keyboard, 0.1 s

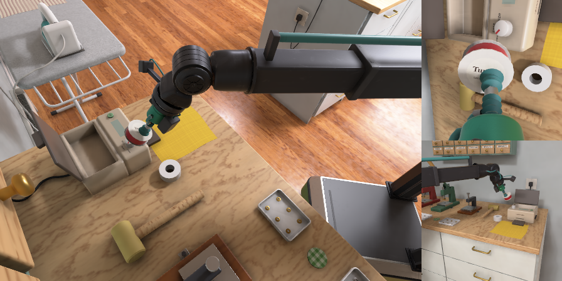R -121 455 354, -54 84 -7, 50 39 77, 0. Camera 613, 5 80 59, 100 -6 0

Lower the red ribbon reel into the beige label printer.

> a21 w1 i1 l4
